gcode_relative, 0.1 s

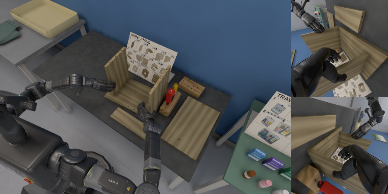R 509 -383 163, 84 -11 -52, 4 99 -14, 56, tips 15 11 124, 21 82 125, 4 82 125, -12 82 122, -28 84 109. L 590 -57 162, 84 -11 -53, 21 97 13, 56, tips 15 -11 124, 21 -82 125, 4 -82 125, -13 -83 121, -28 -85 110. Base. Camera 28 -560 1050, 52 22 -83, 39 -92 0

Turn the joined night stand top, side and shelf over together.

T1 G91 G1 X6.1 Y-0.4 Z-3.5 A0.0 B0.0 C0.0 S56.2
T2 G91 G1 X5.9 Y-0.3 Z-3.4 A0.0 B0.0 C0.0 S56.1
